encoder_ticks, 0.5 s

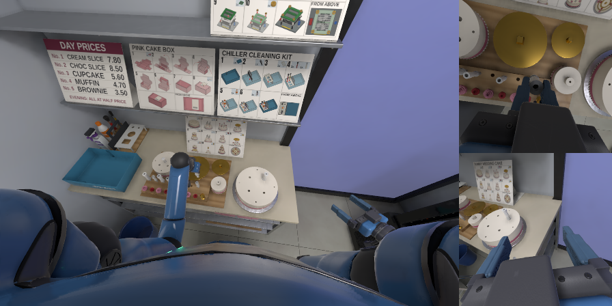R joints 78 -1 107 70 -111 -80, 332 -464 291, 81 42 -41, 46 -89 1, 94. L joints 1 -1 114 2 -93 -6, 495 218 207, 34 -2 -94, -9 -100 -1, 23. Torso joints 845. Base. Camera 102 5 940, 58 4 -82, 7 -100 0
2940,2042,3269,2846,791,1132,94,2063,2039,3344,2068,989,1980,23,845,0,0,2048

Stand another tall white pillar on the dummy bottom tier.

2940,2042,3268,2846,791,1132,94,1867,2098,3292,2043,980,2075,0,845,0,0,2048
